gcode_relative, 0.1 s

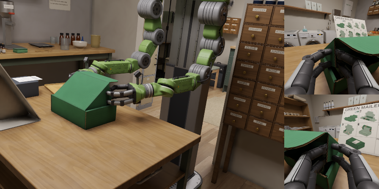R 648 -123 968, 89 44 -10, 44 -90 -3, 0, tips 18 -8 146, 18 6 143, -18 6 145, -18 -8 146. L 646 94 969, 90 -42 -11, -42 -91 3, 0, tips 19 9 145, 18 -6 144, -18 -6 143, -18 9 145. Base. Camera 1289 774 1277, -75 -60 -30, -64 76 9

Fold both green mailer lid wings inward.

T1 M100 (index) 0.0 0.4 1.0
T1 M100 (ring) 0.0 0.5 -1.0
T2 G91 G1 X0.0 Y0.0 Z0.0 A0.0 B0.0 C0.0 S1.6
T2 M100 (thumb) 0.0 1.0 0.2
